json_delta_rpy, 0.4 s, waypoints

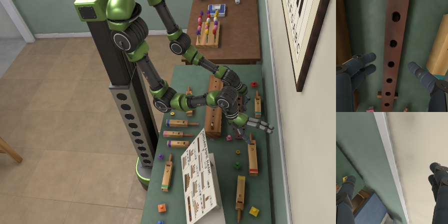R 620 -422 418, 79 -29 -55, 53 -13 84, 126, tips 0 -75 146, 12 74 147, -12 74 147. L 555 71 73, 0 0 -100, 100 0 0, 56, tips 0 37 145, 12 -36 147, -12 -36 147. Base. Camera 492 -1175 1481, -21 62 -76, 98 15 -14

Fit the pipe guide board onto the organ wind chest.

{"right": {"position": {"x": 0.0, "y": 0.2, "z": 0.1}, "index": {"index_x": 0.0, "index_y": -0.1, "index_z": 0.0}, "middle": {"middle_x": 0.0, "middle_y": -0.1, "middle_z": 0.0}}, "left": {"position": {"x": 0.1, "y": 1.4, "z": -35.9}, "rotation": {"roll": 0.0, "pitch": -0.5, "yaw": 0.0}, "grip": 0.45, "thumb": {"thumb_x": 0.0, "thumb_y": 0.3, "thumb_z": 0.0}, "index": {"index_x": 0.0, "index_y": -0.4, "index_z": 0.3}, "middle": {"middle_x": 0.0, "middle_y": -0.4, "middle_z": 0.3}}}
